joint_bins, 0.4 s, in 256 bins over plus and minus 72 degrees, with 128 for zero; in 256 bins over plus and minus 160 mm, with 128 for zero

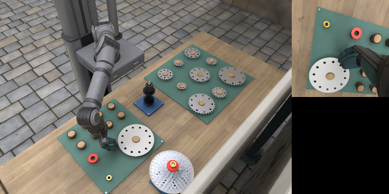R joints 26 65 -40 49 53 82 66, 524 -306 55, 46 66 -59, -34 -48 -81, 3, tips 19 55 93, 18 70 106, 3 71 105. Torso joints 503. Base. Camera 915 -550 892, -45 46 -77, 70 71 1

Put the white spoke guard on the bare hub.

125 128 129 133 128 124 127 9 128 128 128 128 128 128 128 128 128 128 128 128 128
